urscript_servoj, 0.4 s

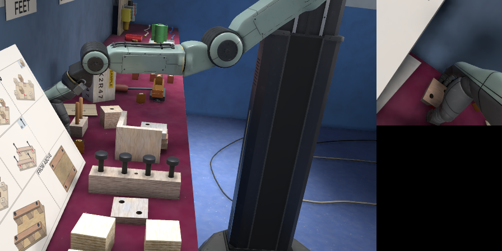R joints 77 44 44 -12 -53 20, 235 -758 19, 0 0 -100, -6 -100 0, 85, tips 20 4 149, 28 108 150, 5 108 150, -16 109 146. Torso joints 646. Base. Camera 1261 -464 478, -93 8 -35, 4 99 11
servoj([1.3478, 0.7713, 0.7717, -0.2133, -0.9269, 0.3543])
rq_move(67)
set_thumb([0.020, 0.004, 0.149])
set_index([0.028, 0.108, 0.150])
set_middle([0.005, 0.108, 0.150])
set_ring([-0.016, 0.109, 0.146])
set_torso([0.646])
set_base([0.000, 0.000, 0.0000])

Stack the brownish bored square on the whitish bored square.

servoj([1.3479, 0.7720, 0.7699, -0.2128, -0.9272, 0.3542])
rq_move(114)
set_thumb([0.020, 0.015, 0.149])
set_index([0.028, 0.096, 0.150])
set_middle([0.005, 0.097, 0.150])
set_ring([-0.016, 0.097, 0.146])
set_base([0.000, 0.000, -0.0003])
